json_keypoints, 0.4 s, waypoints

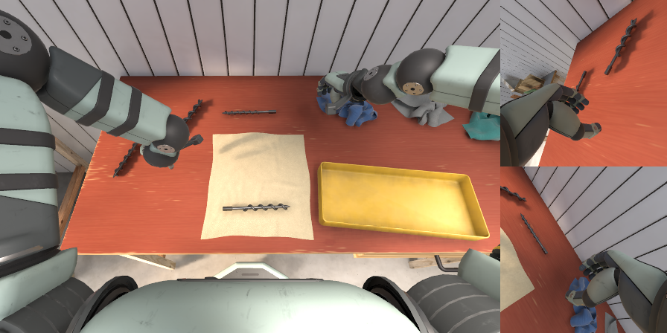R 573 -200 1030, 13 4 -99, 96 26 14, 42, tips 13 12 104, 18 67 105, 3 67 105, -10 67 102. L 449 240 924, 0 0 -100, -68 -73 0, 38, tips 13 -14 104, 18 -64 105, 3 -65 105, -10 -65 102. Base. Head 0 62. Camera 119 -1 1514, 47 0 -88, 0 -100 0
{"right": {"points": [557.1, -204.9, 1149.2, 543.2, -208.4, 1026.1, 602.5, -192.3, 1034.5], "thumb": [12.7, 12.4, 104.3], "index": [17.6, 66.9, 105.1], "middle": [3.5, 66.9, 105.0], "ring": [-10.4, 67.3, 102.3]}, "left": {"points": [449.7, 240.4, 1043.8, 429.6, 218.9, 923.9, 469.1, 261.2, 923.7], "thumb": [12.7, -14.1, 104.2], "index": [17.7, -64.4, 105.3], "middle": [3.2, -64.7, 105.3], "ring": [-10.2, -65.1, 102.1]}, "base": [0.0, 0.0, 0.000], "head": [0.001, 1.082]}

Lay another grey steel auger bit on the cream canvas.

{"right": {"points": [557.2, -204.4, 1149.2, 543.3, -208.1, 1026.1, 602.5, -192.0, 1034.5], "thumb": [12.6, 12.4, 104.1], "index": [17.6, 66.6, 105.5], "middle": [3.4, 67.6, 104.8], "ring": [-10.4, 67.1, 102.3]}, "left": {"points": [503.5, 379.8, 1033.6, 493.8, 351.4, 913.8, 513.0, 406.3, 913.3], "thumb": [12.8, -13.8, 104.2], "index": [17.6, -63.7, 104.8], "middle": [3.2, -64.4, 104.9], "ring": [-10.2, -64.7, 101.6]}, "base": [0.1, 0.0, 0.000], "head": [0.004, 1.080]}
